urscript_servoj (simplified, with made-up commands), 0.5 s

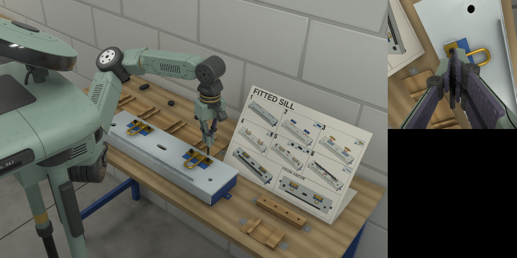R joints -45 113 69 113 60 97 28, 599 -135 164, -1 -3 -100, -97 24 0, 5. Torso joints 617. Base. Camera -156 -898 976, 54 60 -59, 75 -67 1
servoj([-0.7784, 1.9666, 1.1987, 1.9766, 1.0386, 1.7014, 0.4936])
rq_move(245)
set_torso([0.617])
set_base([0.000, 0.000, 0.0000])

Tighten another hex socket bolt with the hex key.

servoj([-0.7871, 1.9893, 1.1916, 1.9759, 1.0497, 1.6956, -0.6345])
rq_move(255)
